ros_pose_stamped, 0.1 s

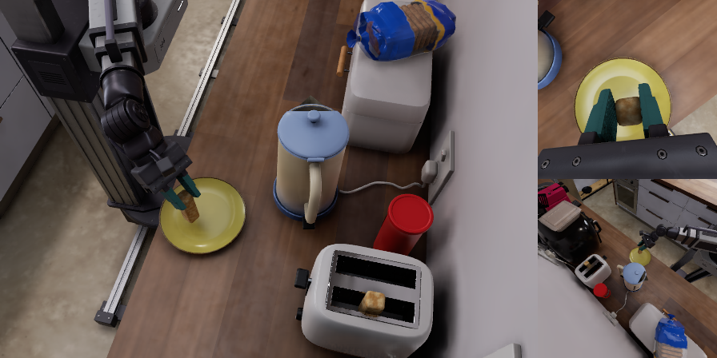R 348 -481 117, 60 -35 -72, -51 -86 0, 28. Base. Camera 593 -875 878, -10 52 -85, 98 19 0
pose: {position: {x: 0.3477, y: -0.4806, z: 0.1171}, orientation: {x: 0.894, y: -0.245, z: 0.362, w: 0.099}}
gripper: {position: 0.0277}
base: {forward: 0.0000, left: 0.0000, turn_left: 0.000}

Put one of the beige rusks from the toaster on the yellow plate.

pose: {position: {x: 0.3474, y: -0.4797, z: 0.0958}, orientation: {x: 0.891, y: -0.244, z: 0.369, w: 0.101}}
gripper: {position: 0.0248}
base: {forward: 0.0000, left: 0.0001, turn_left: 0.000}
